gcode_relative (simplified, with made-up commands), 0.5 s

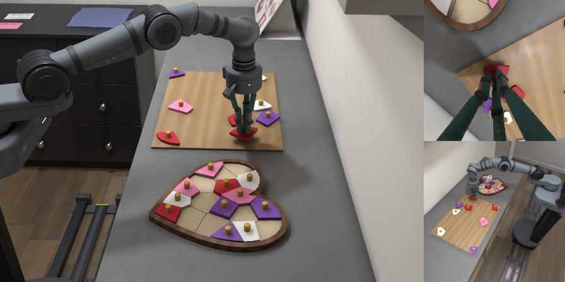R 663 310 856, 4 2 -100, -96 -28 -4, 14. Base. Camera 655 -896 1622, -6 83 -56, 100 7 0

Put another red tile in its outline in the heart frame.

G91 G1 X15.2 Y-91.4 Z24.8 A0.1 B1.4 C-35.2 S7.8
